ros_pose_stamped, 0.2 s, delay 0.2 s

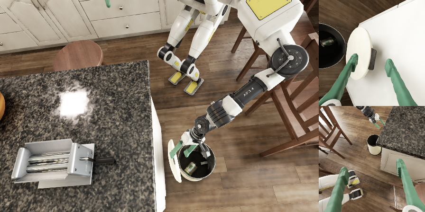R 407 -86 1087, 19 65 -73, 96 -27 1, 124. L 718 482 653, 56 -12 -82, 66 -54 53, 72. Camera 846 586 1566, -26 -36 -90, -65 75 -11
right_pose: {position: {x: 0.4074, y: -0.0862, z: 1.0874}, orientation: {x: -0.738, y: -0.566, z: -0.295, w: 0.217}}
right_gripper: {position: 0.1240}
left_pose: {position: {x: 0.7184, y: 0.4823, z: 0.6532}, orientation: {x: 0.845, y: 0.441, z: 0.233, w: 0.192}}
left_gripper: {position: 0.0725}

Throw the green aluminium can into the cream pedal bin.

right_pose: {position: {x: 0.4071, y: -0.0864, z: 1.0877}, orientation: {x: -0.738, y: -0.566, z: -0.296, w: 0.217}}
left_pose: {position: {x: 0.7221, y: 0.4796, z: 0.6502}, orientation: {x: 0.845, y: 0.442, z: 0.230, w: 0.194}}
